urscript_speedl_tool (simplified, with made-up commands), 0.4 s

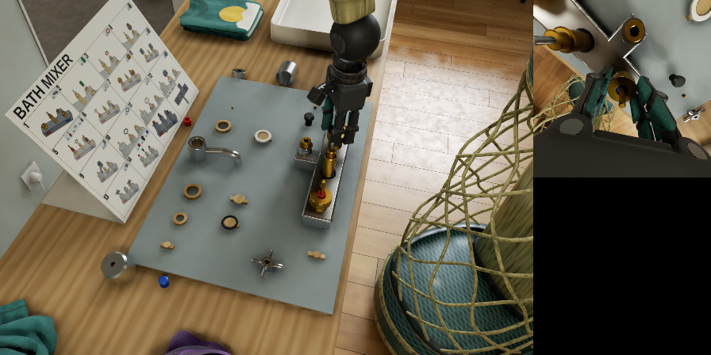R 154 704 702, 0 100 0, -26 0 97, 39. Camera 797, 0 78 63, 100 0 0

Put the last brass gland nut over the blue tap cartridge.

speedl(in_tool([0.002, 0.001, 0.004, 0.00, 0.00, 0.00]), a=5)
rq_move(255)
